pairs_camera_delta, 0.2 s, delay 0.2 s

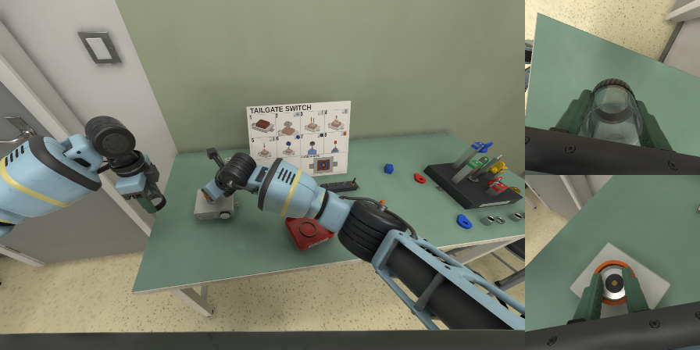R -172 48 609, -55 28 79, 55 -59 59, 26. L -313 71 516, 0 72 70, -26 -67 69, 56. Base. Camera 565, 0 -71 -71

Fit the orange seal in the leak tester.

R: position x=+0 y=+3 z=+3 grip=+3 | L: position x=+0 y=+0 z=-1 grip=-10 | base forward=+0 left=+0 turn_left=+0.0
